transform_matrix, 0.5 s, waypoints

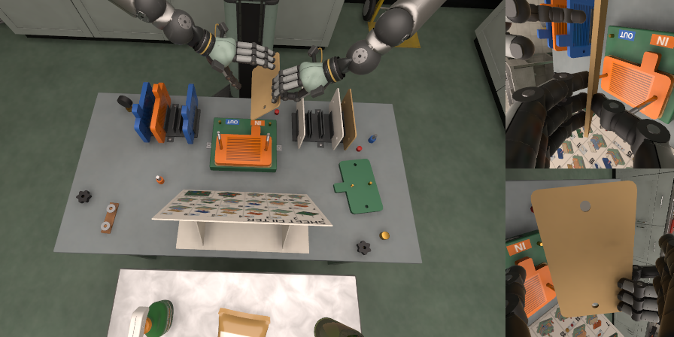R 431 23 260, -1 77 -63, -1 63 77, 126, tips 0 -75 145, 23 74 147, 0 74 147, -23 74 147. L 505 99 266, 1 -78 -63, 0 63 -78, 0, tips 0 9 143, 23 -7 146, 0 -7 146, -23 -6 146. Base. Camera 987 32 906, -37 1 -93, -4 100 3
right matrix: -1.000 -0.012 -0.009 0.431 -0.014 0.634 0.773 0.023 -0.004 0.773 -0.634 0.260; gripper: 0.126; thumb: 0.000 -0.075 0.145; index: 0.023 0.074 0.147; middle: 0.000 0.074 0.147; ring: -0.023 0.074 0.147
left matrix: -1.000 0.001 0.014 0.505 -0.010 0.630 -0.777 0.099 -0.009 -0.777 -0.630 0.266; gripper: 0.000; thumb: 0.000 0.009 0.143; index: 0.023 -0.007 0.146; middle: 0.000 -0.007 0.146; ring: -0.023 -0.006 0.146
base: 0.000 0.000 0.000

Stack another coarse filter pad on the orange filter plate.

right matrix: -1.000 -0.028 -0.003 0.431 -0.020 0.662 0.749 0.061 -0.019 0.749 -0.663 0.232; thumb: 0.000 -0.075 0.146; index: 0.023 0.073 0.147
left matrix: -1.000 0.000 0.014 0.505 -0.010 0.629 -0.777 0.099 -0.009 -0.777 -0.629 0.266; thumb: 0.000 -0.021 0.124; index: 0.023 0.011 0.137; middle: 0.000 0.009 0.137; ring: -0.023 0.011 0.136
